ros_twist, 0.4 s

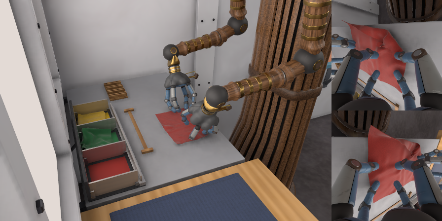R 379 -105 34, 0 53 -85, 70 61 38, 69, tips 0 -44 178, 45 0 179, 0 45 179, -45 0 179. L 387 69 35, 0 -53 -85, -71 60 -37, 68, tips 0 44 179, 44 0 179, 0 -44 179, -44 0 179. Base. Camera 867 998 794, -29 -79 -54, -94 35 -2

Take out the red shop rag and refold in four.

right_twist: {linear: {x: 0.000, y: -0.001, z: -0.002}, angular: {x: 0.00, y: 0.00, z: 0.00}}
right_gripper: {position: 0.064}
right_thumb: {thumb_x: 0.000, thumb_y: 0.010, thumb_z: 0.001}
right_index: {index_x: -0.007, index_y: 0.000, index_z: 0.000}
right_middle: {middle_x: 0.000, middle_y: -0.011, middle_z: 0.000}
right_ring: {ring_x: 0.011, ring_y: 0.001, ring_z: 0.000}
left_twist: {linear: {x: -0.021, y: 0.000, z: -0.007}, angular: {x: 0.00, y: 0.00, z: 0.00}}
left_gripper: {position: 0.063}
left_thumb: {thumb_x: 0.000, thumb_y: -0.012, thumb_z: 0.000}
left_index: {index_x: -0.011, index_y: 0.000, index_z: 0.000}
left_middle: {middle_x: 0.000, middle_y: 0.009, middle_z: 0.000}
left_ring: {ring_x: 0.011, ring_y: 0.000, ring_z: 0.000}
cmd_vel: {linear: {x: 0.000, y: 0.000}, angular: {z: 0.000}}
